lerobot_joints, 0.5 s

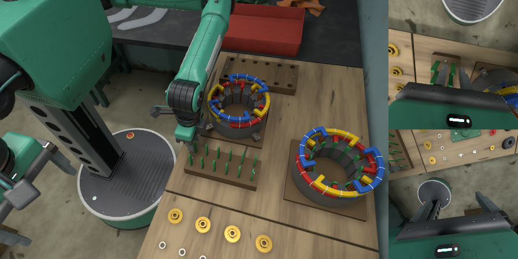R joints 10 124 5 127 -54 83 -147, 373 -398 361, 0 0 -100, 0 -100 0, 110. L joints 86 10 -98 100 -95 81 -88, 484 -68 89, 0 -1 -100, -2 100 -1, 29. Torso joints 583. Base. Camera 679 -437 729, -26 53 -81, 94 32 -9
{"right_j1.pos": 10.1, "right_j2.pos": 123.6, "right_j3.pos": 5.2, "right_j4.pos": 126.7, "right_j5.pos": -53.8, "right_j6.pos": 82.7, "right_j7.pos": -147.2, "right_grip.pos": 100, "left_j1.pos": 86.1, "left_j2.pos": 10.2, "left_j3.pos": -98.3, "left_j4.pos": 100.2, "left_j5.pos": -95.4, "left_j6.pos": 81.4, "left_j7.pos": -88.4, "left_grip.pos": 26, "t1.pos": 582.8, "forward.pos": 0.0, "left.pos": 0.0, "turn_left.pos": 0.0}

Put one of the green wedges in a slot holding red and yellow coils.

{"right_j1.pos": 10.2, "right_j2.pos": 123.6, "right_j3.pos": 5.1, "right_j4.pos": 126.7, "right_j5.pos": -53.8, "right_j6.pos": 82.7, "right_j7.pos": -147.2, "right_grip.pos": 100, "left_j1.pos": 86.9, "left_j2.pos": 10.1, "left_j3.pos": -97.7, "left_j4.pos": 100.3, "left_j5.pos": -94.5, "left_j6.pos": 82.2, "left_j7.pos": -88.5, "left_grip.pos": 7, "t1.pos": 582.8, "forward.pos": 0.0, "left.pos": 0.0, "turn_left.pos": 0.0}
